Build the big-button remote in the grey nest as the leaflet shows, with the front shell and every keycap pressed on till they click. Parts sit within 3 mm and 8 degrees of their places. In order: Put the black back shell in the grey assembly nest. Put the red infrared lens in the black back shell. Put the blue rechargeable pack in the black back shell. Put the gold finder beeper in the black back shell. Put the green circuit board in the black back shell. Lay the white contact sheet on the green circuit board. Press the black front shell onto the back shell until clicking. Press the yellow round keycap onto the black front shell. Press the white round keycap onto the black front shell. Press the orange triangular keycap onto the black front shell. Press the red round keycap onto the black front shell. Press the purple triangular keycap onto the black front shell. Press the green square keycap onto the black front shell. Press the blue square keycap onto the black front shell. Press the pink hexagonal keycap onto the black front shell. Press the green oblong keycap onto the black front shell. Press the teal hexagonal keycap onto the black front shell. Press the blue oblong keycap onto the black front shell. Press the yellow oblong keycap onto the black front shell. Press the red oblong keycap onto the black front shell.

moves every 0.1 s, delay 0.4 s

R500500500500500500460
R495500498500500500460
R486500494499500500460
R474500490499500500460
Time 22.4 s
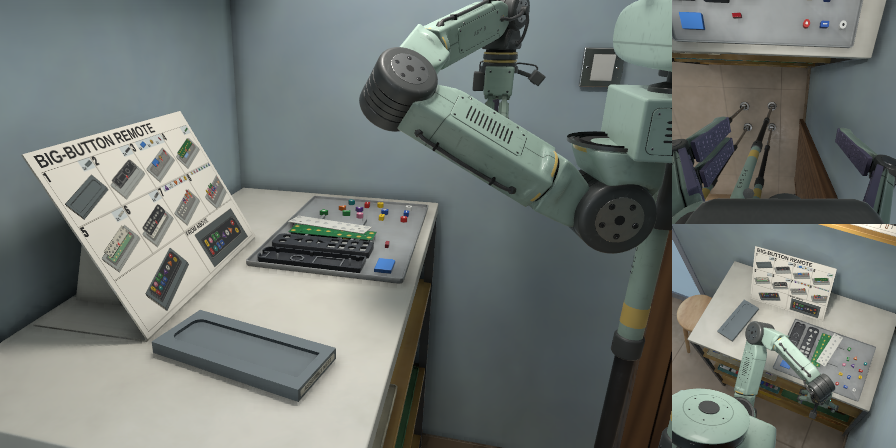C520 R577550518500600501522499597120e521518453

R464500486500500500460
R456500483500500500464e494510463
R450500481e497507456
R449500480e502502453
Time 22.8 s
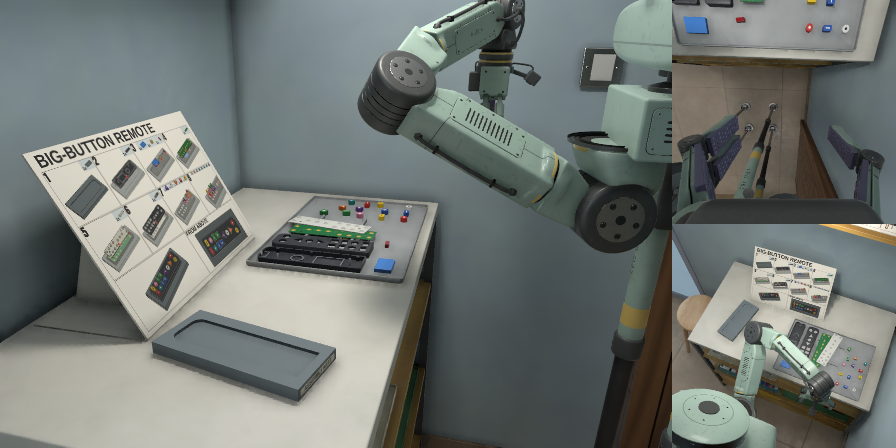C520 R573550516500600500523500597102e520519452

R447500479500501500500e506500454
R447500479e510495456
R448500479e510497463
R448501480e511496468
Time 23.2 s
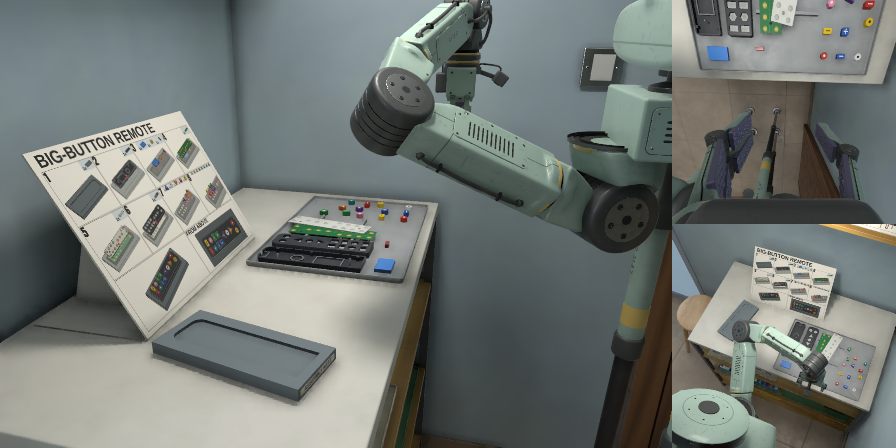C520 R555550509501600500523500597078e518524438

R447502480e508502474
R447505480e505505479
R449509480500501501500e507501481
R449514481e506502483
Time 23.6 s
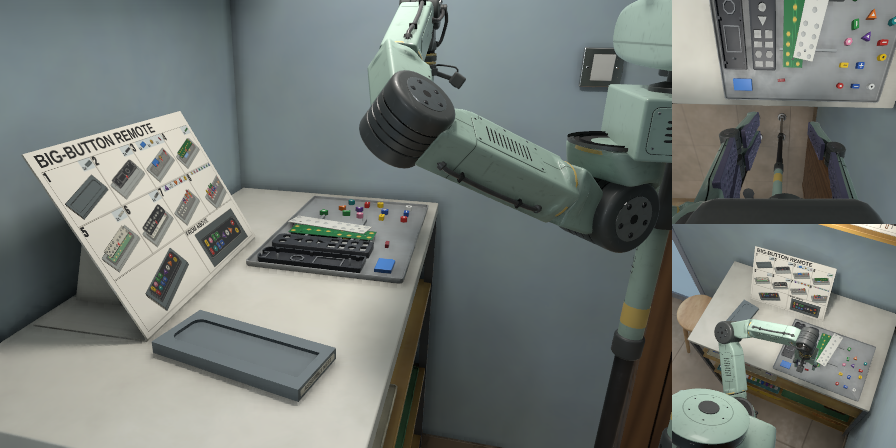C520 R533550500501600500524499597061e521524420

R451520481
R454528483e501510488
R459535485e503507488
R466540487e500512490
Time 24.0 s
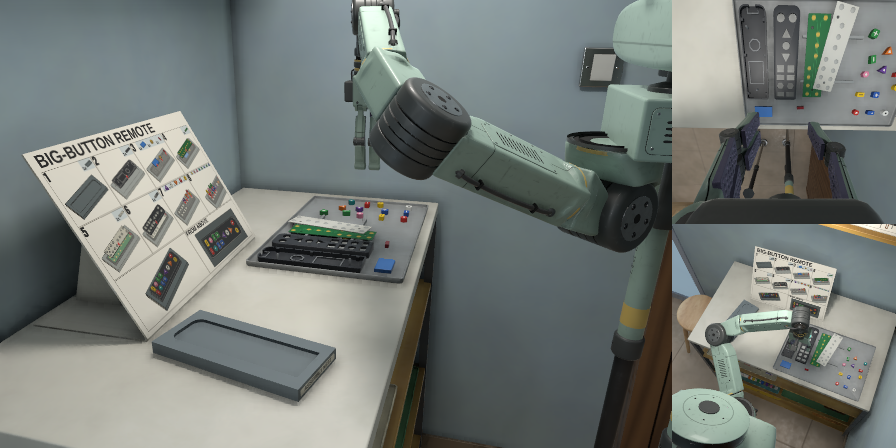C520 R512553492501600500524499597061e524525410

R473547490e496522491
R481550494500501501500e495525492
R490547497e496523493
R496540499e497519495
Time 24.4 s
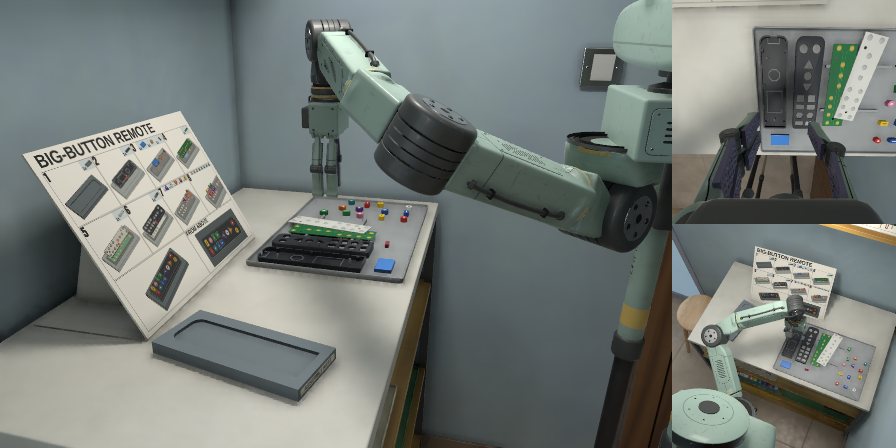C520 R495563485501600500524500597061e524529405

R498529500
R500518500
R500507500
hold
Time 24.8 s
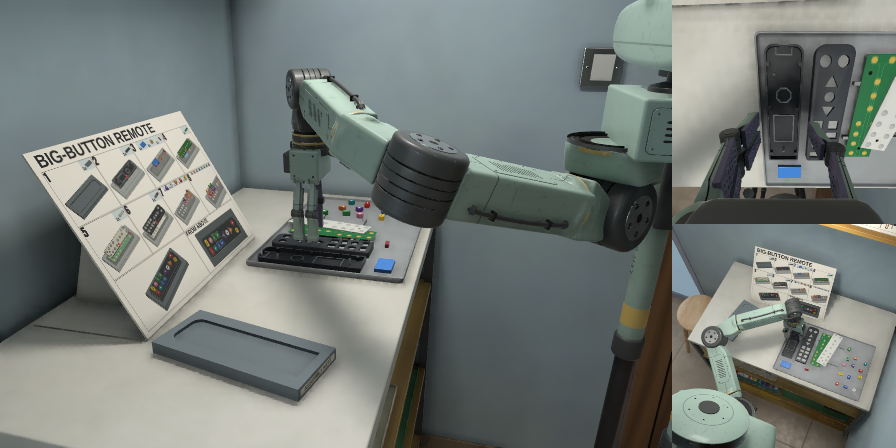C520 R487584482500600500525500597061e523538401

hold
R499504501
R499508501
R499510500
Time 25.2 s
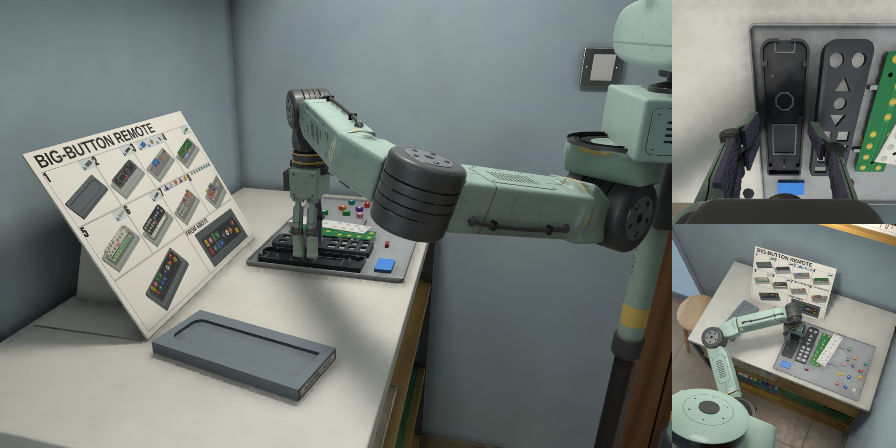C520 R487590482500600500525500597061e522542400

R499509500
R500506500
R500504500
hold
hold
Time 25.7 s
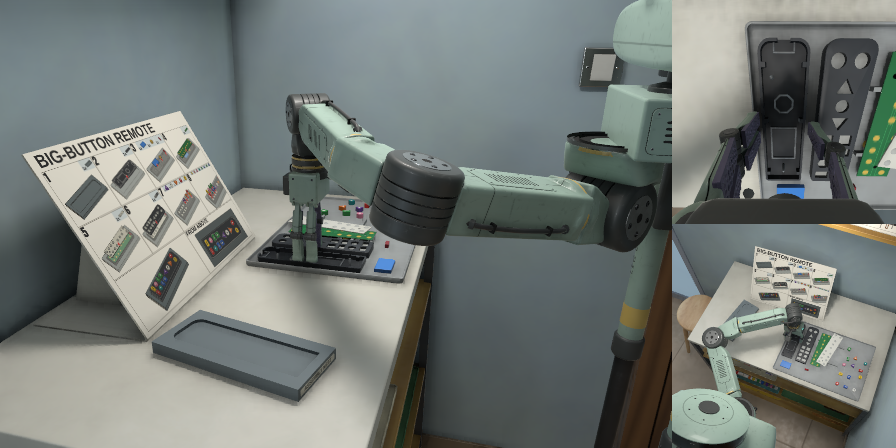C520 R486592482500600500525500597061e522544400

R500500500500500500488
hold
hold
hold
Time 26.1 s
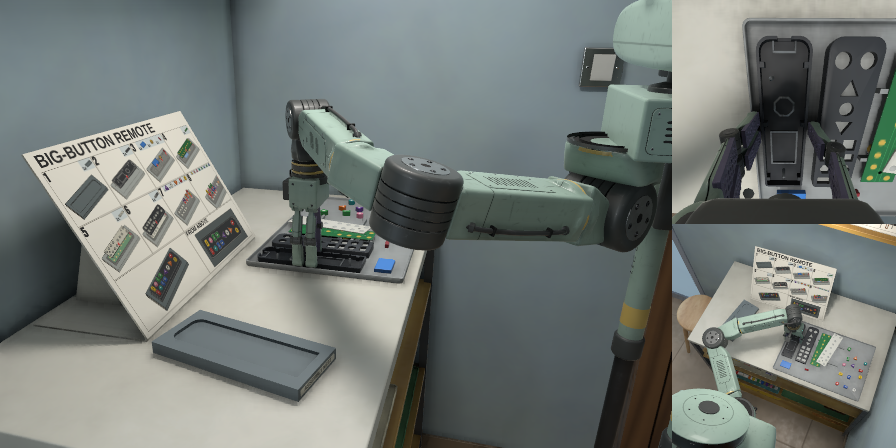C520 R486595482500600500525500597061e522545400

hold
hold
hold
hold
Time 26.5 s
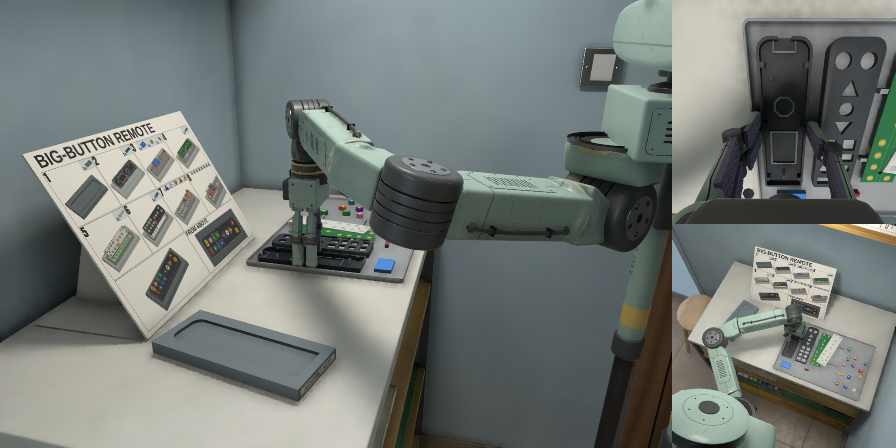C520 R486595482500600500525500597058e522545400

R500491500500500500490
R500481499
R498470492500501500500e505485497
R495466481500502500500e509483491
R491469466500503499500e514487482
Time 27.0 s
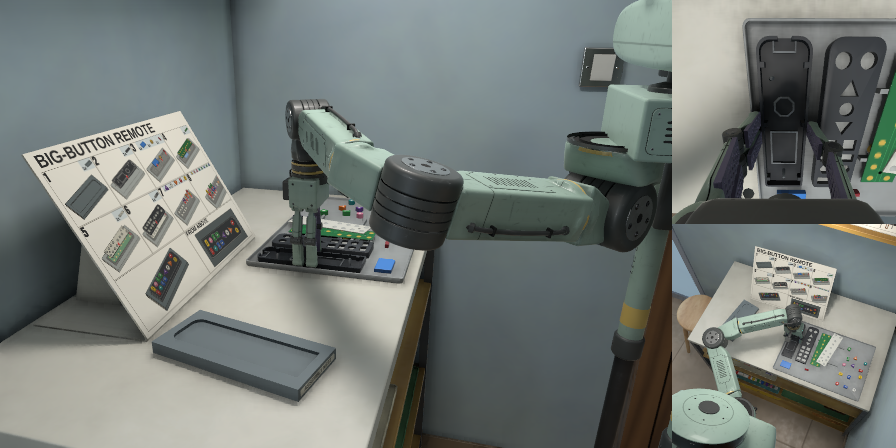C520 R486595482500600500525500597057e522545400

R489480454500504499500e521486474
R487490447500504500500e525487470
R486495446500504500500e524493471
R486499445500503500500e522501473
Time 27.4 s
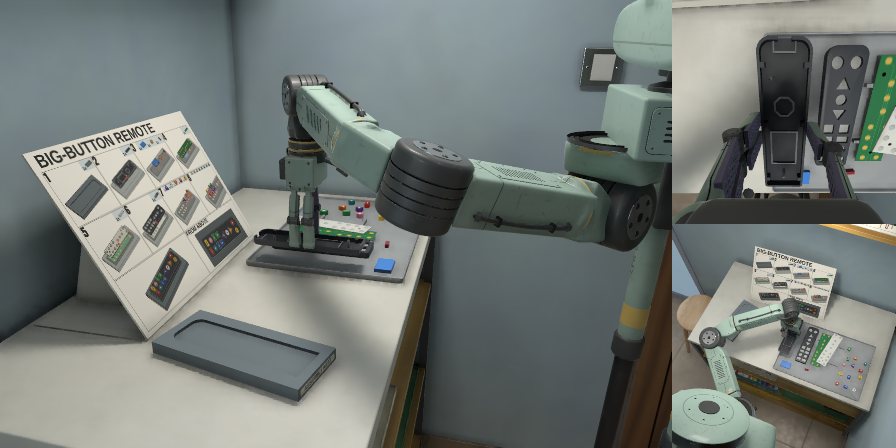C520 R485584478500600500527500596057e524540399

R486501445499503500500e519506476
R487500445499504500500e519506478
R487500446500504500500e518506480
R486500445500503500500e520497483
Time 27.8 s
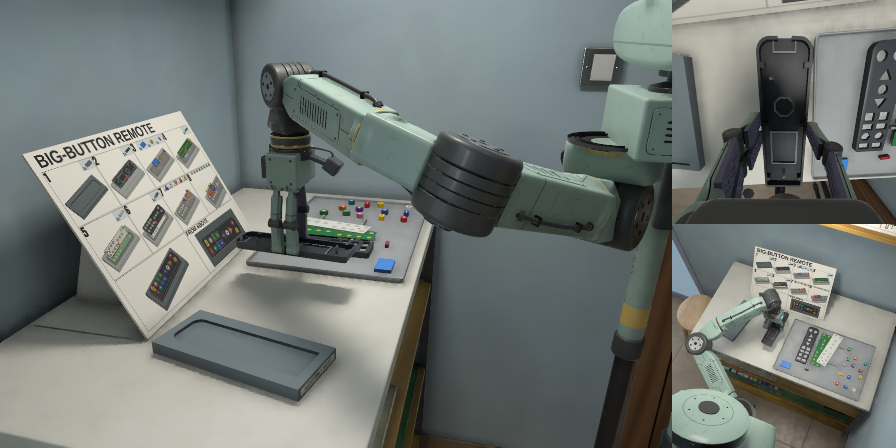C520 R480578455500600501533499594057e533536387

R486500444500503500500e520490486
R487501445499504500500e516493489
R487504448499504501500e511503490
R488513455499503501500e508509491
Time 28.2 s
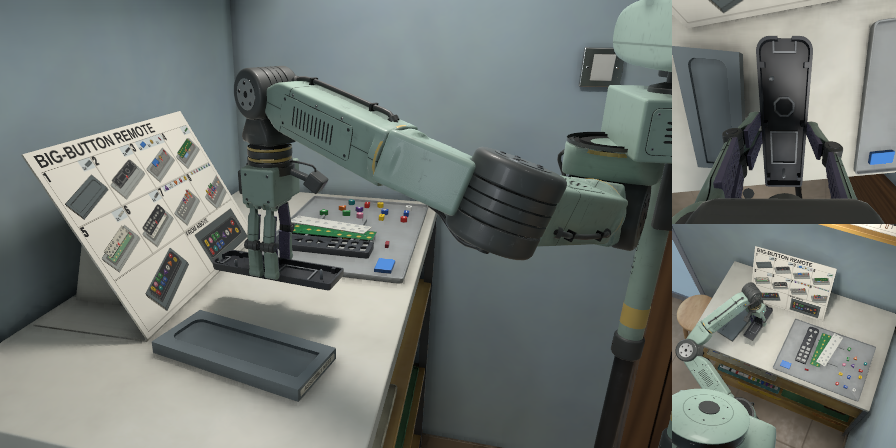C520 R475578436500600501537499593057e541538378

R491521465500503500500e506512492
R495523480
R498520492
R499512499
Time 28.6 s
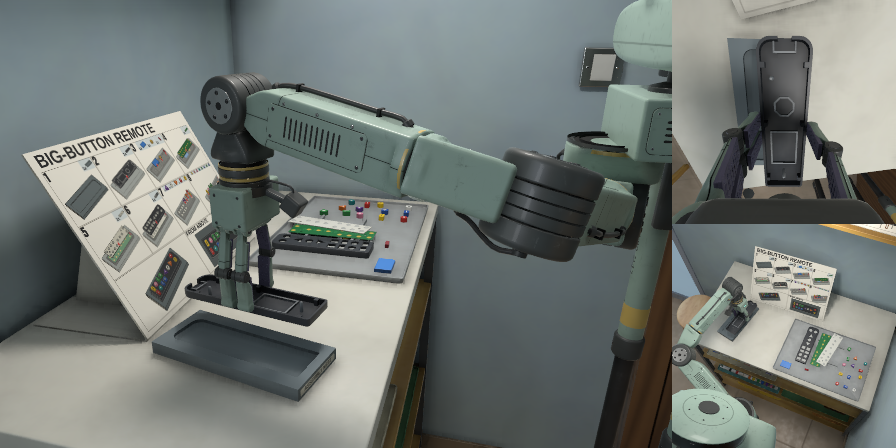C520 R469580410500600500542500591057e548537373

R500504501
hold
hold
R500500503
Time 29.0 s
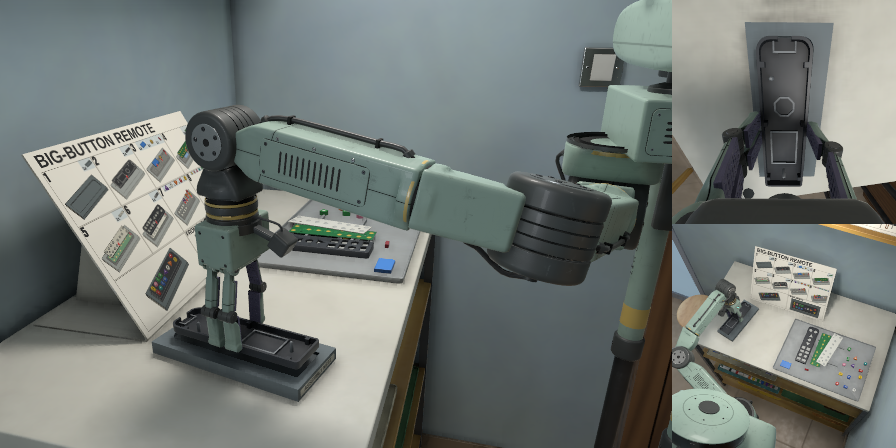C520 R467588403500600500544499590057e549542370

R499500506
hold
R500499502
hold
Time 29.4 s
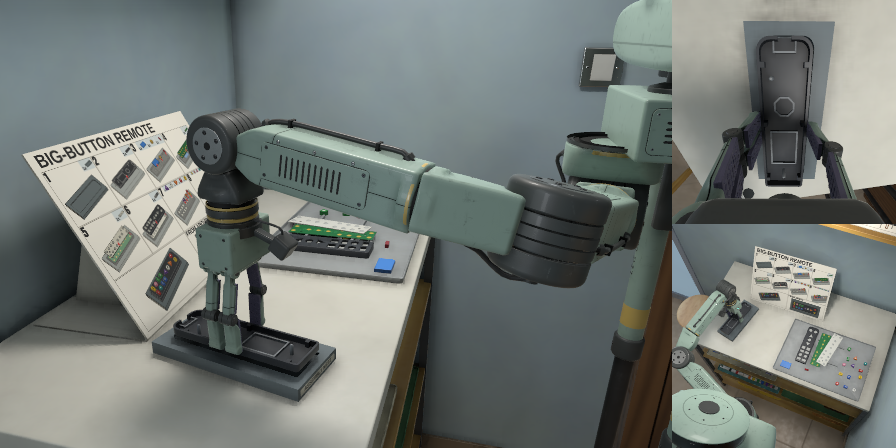C520 R467589403500600500544500590057e549542370

hold
R499502500
R498504501
R499505501
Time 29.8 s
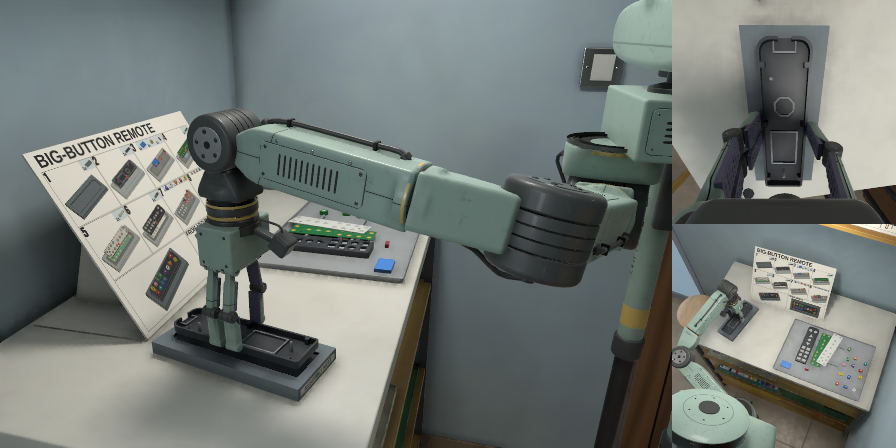C520 R467589405500600500544500590057e549542371

R500505500
R500504500
R500503500
R500503500
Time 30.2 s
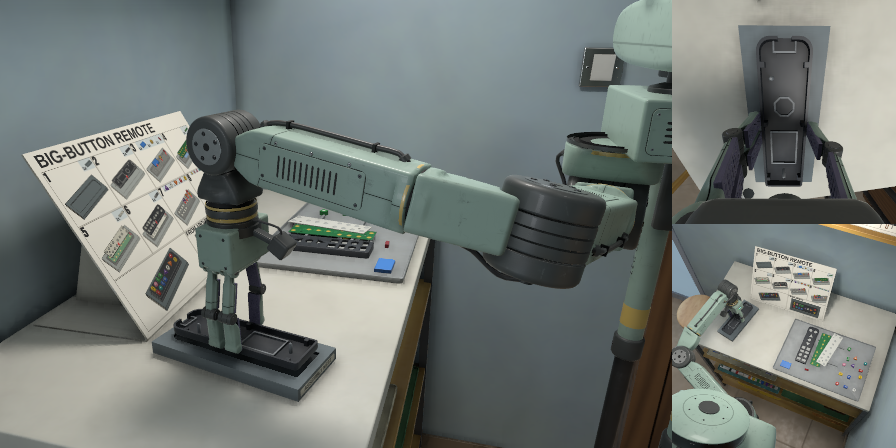C520 R467590405500600500544499590057e548543371

hold
R500502500
R500502500
hold
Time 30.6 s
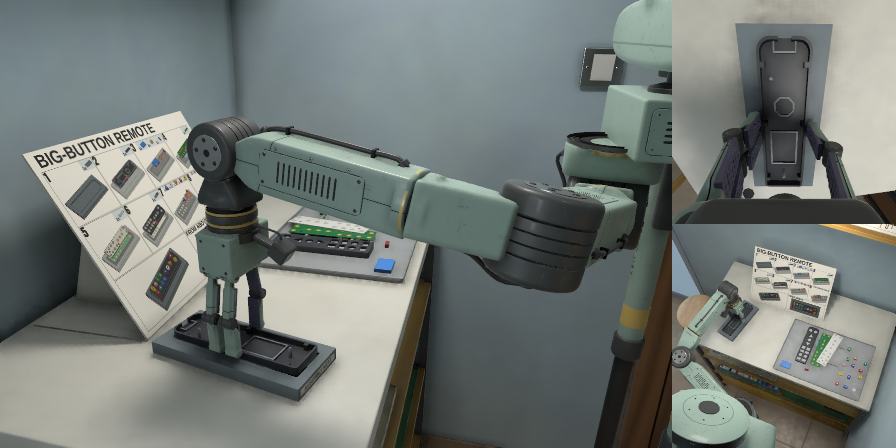C520 R467591405500600500544500590057e548544370

hold
hold
R500500500500500500510
R500500500500500500507
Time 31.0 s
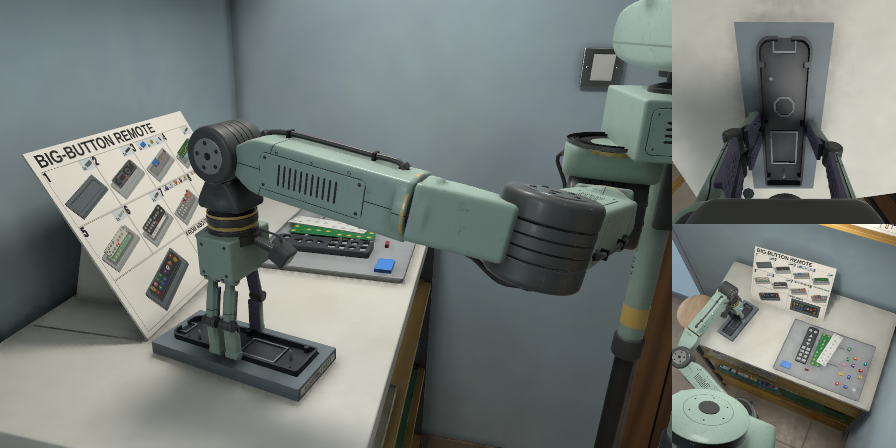C520 R467592405500600500544500590057e548544370

hold
hold
hold
hold
R500491500500499500460
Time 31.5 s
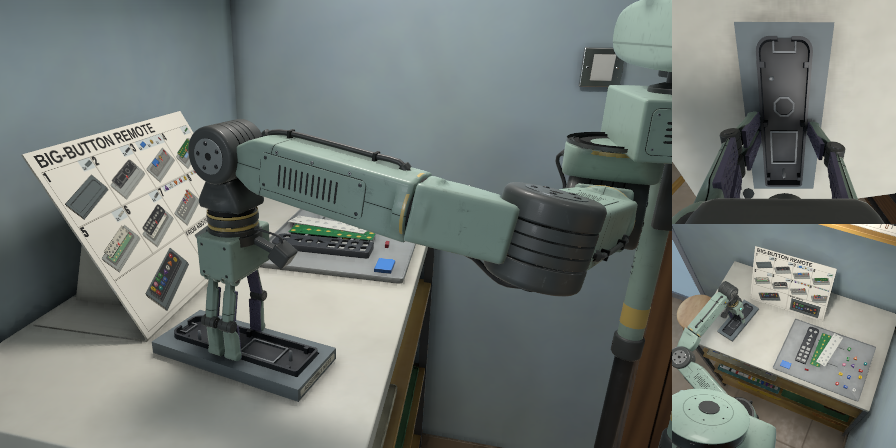C520 R467592405500600500544500590063e549544370

R501482501500498500460
R504473507500493500460e501482504
R509472514500487500462
R515477525499483500500
R520485533500481500500
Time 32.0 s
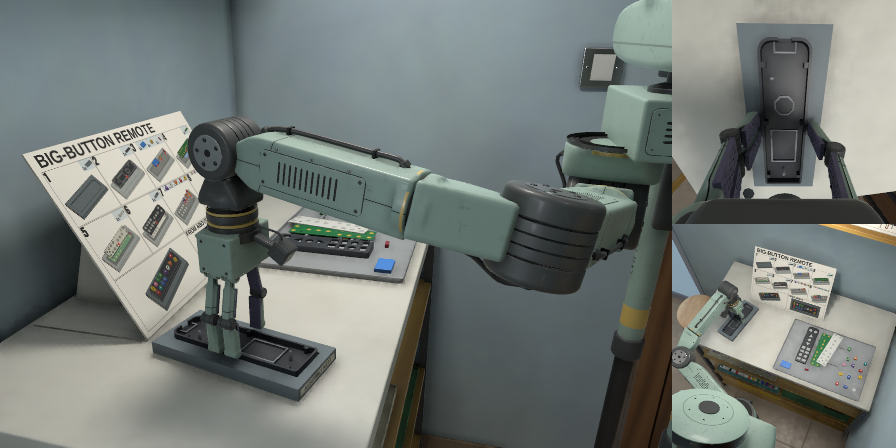C520 R467591405500600500544500590061e549544370

R523493538500480499500e502488503
R524497539500480499500e502488503
R524499540500480500500e500487505
R524500540500480500500e499489505
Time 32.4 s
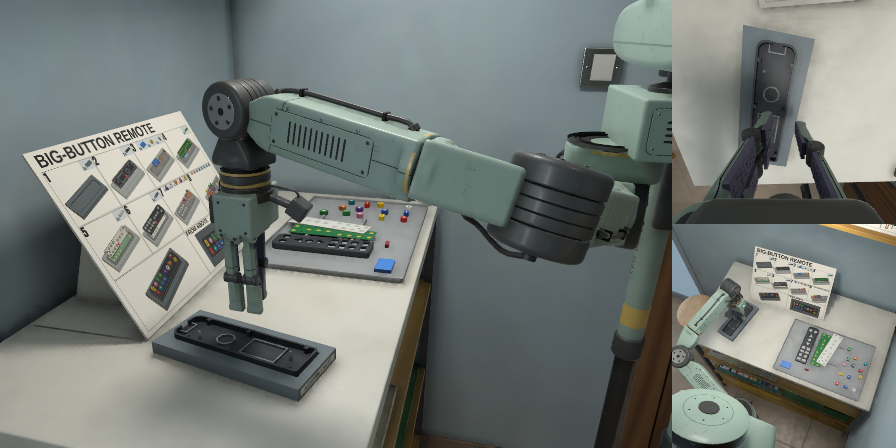C520 R471580412499600500526500597023e549537372

R524500540501480500500e498488507
R524500540501481500500e496488509
R524500540500481499500e494489510
R524500540500481499500e487501510
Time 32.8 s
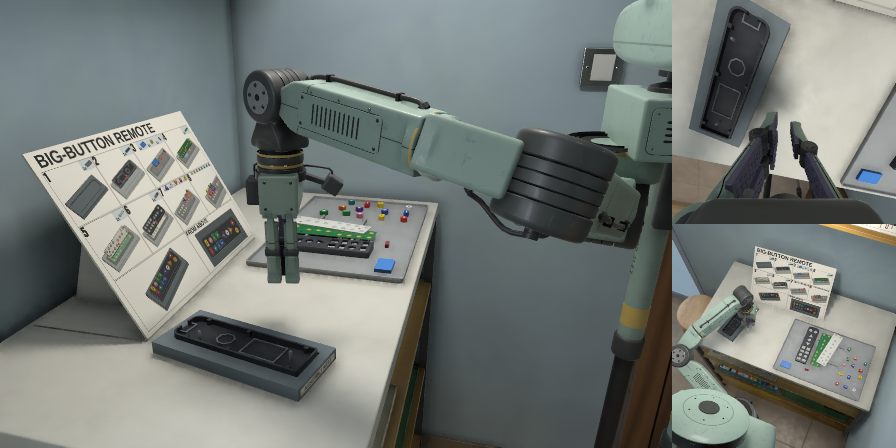C520 R481579429499600499497501600016e550532373

R524500540501480500500e486501511
R524500540501480500500e487497513
R524499539500480500500e483500515
R524500541500480500500e482500518
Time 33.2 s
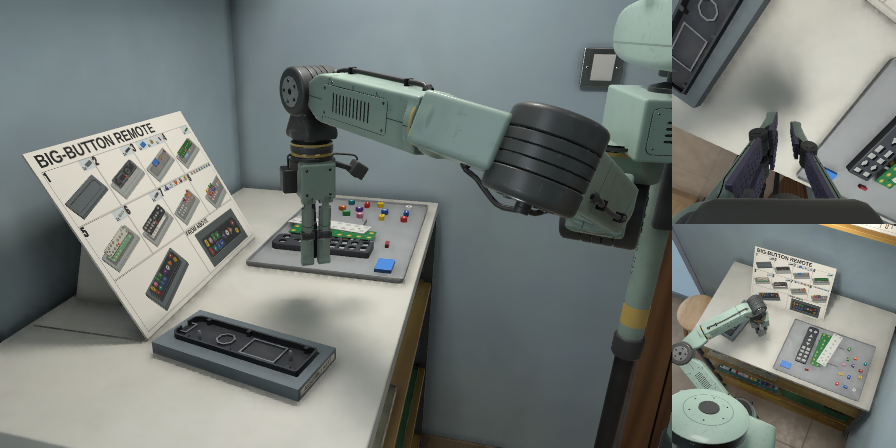C520 R491579445500600499470501595016e549527376

R523501540501480500500e481502519
R523500539501480500500e480502521
R524499539500481500500e481498524
R523500539500481500500e479501527
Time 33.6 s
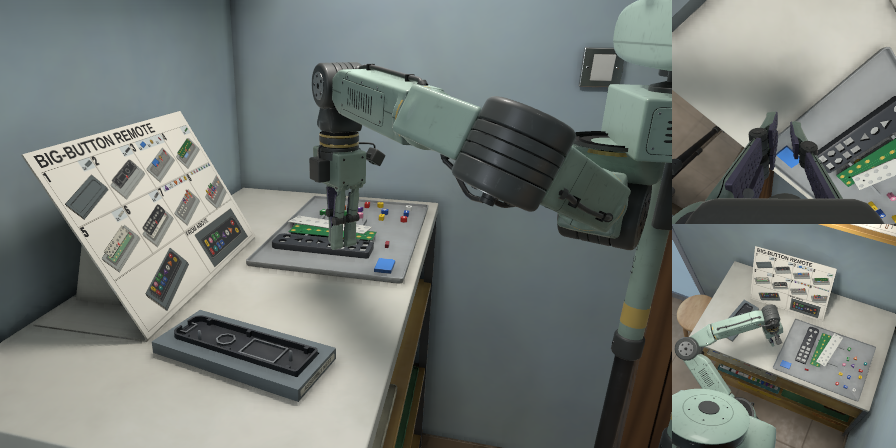C520 R499578460500600499448500585016e543527382

R524501539500480500500e481498529
R524501540501480499500
R524505539501480500500e484495532
R522509537501481500500e482503532
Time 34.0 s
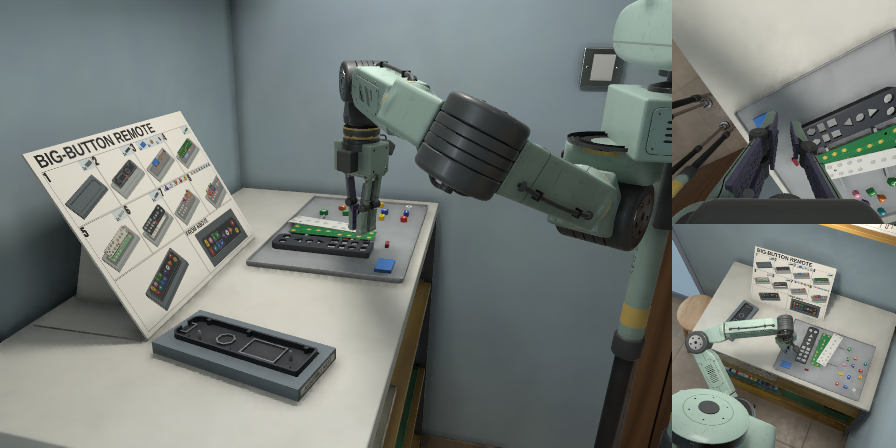C520 R509578476499600500426500567016e535526391

R518518530500482500500e485505527
R512524522500484500500e492499520
R507524511501489500500e502488510
R502519504501494500500e508480504
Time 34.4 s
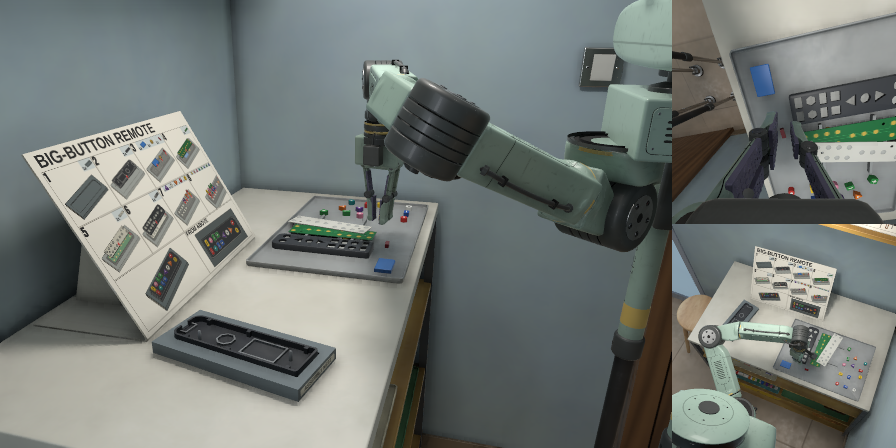C520 R520580495500600500409500541016e527524403

R500510500501497500500e508485500
hold
R500500499
hold
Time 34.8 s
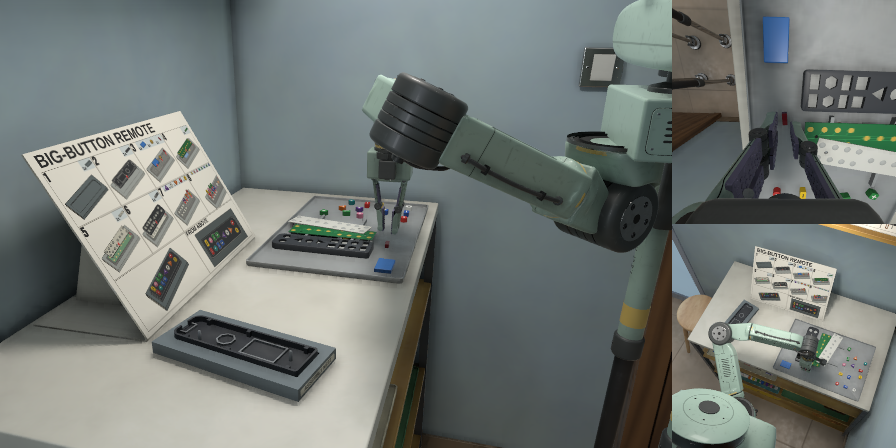C520 R524588503500600499403500523016e523523413

R500501500
R499506500500499500500e502495502
R499510500e504491504
R499511500500499500500e503492504
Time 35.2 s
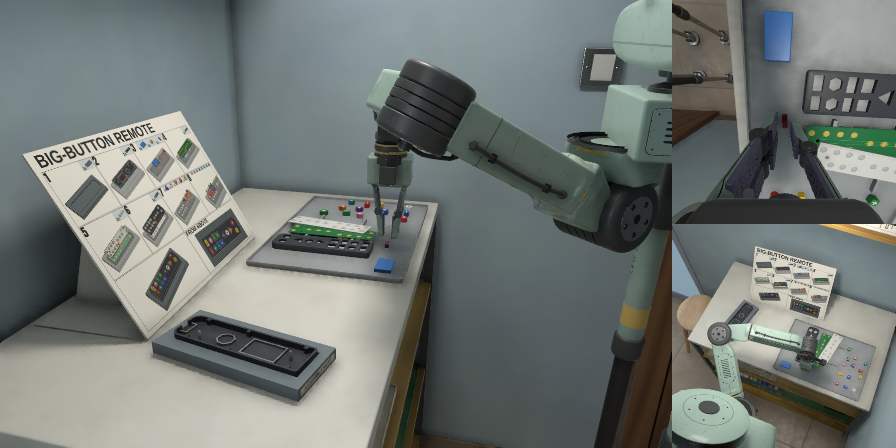C520 R524591503500600500402500521016e525520413

R500509500e501497503
R500506500e501498501
R500504500
hold
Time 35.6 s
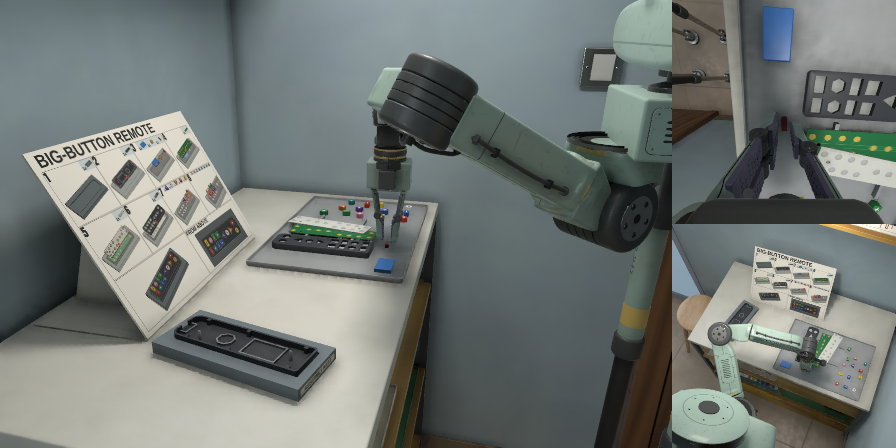C520 R524593503500600500402500520016e526518414

hold
R500500500500500500484
hold
hold
